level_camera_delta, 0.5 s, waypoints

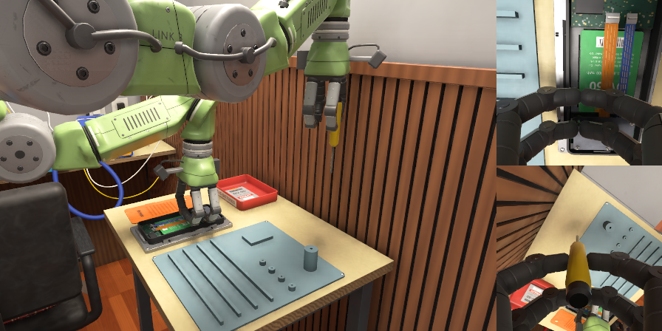R 134 157 630, 0 100 0, -38 0 -93, 11, tips 19 -14 130, 18 13 131, -18 6 130, -18 -6 130. L -112 374 693, -6 100 -4, -54 0 84, 0, tips 18 7 130, 18 -6 130, -18 -8 130, -18 8 131. Base. Camera 1218, 0 34 94, 100 0 0

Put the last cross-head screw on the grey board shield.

R500500500500500501489t500508495i507486492m500489492r500511493 L500502500t500500500i500502499m500503498r500497498 B500500500
